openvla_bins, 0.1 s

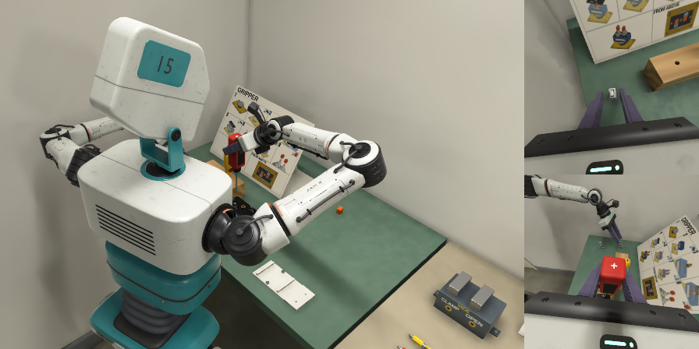R -91 -84 1458, -56 16 82, 73 -37 57, 42. L -311 -85 1809, 48 48 73, 51 52 -68, 38. Base. Camera 1068, 4 -81 -59

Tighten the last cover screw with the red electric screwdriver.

125 132 129 128 128 127 63 128 128 128 128 128 128 76 128 128 128
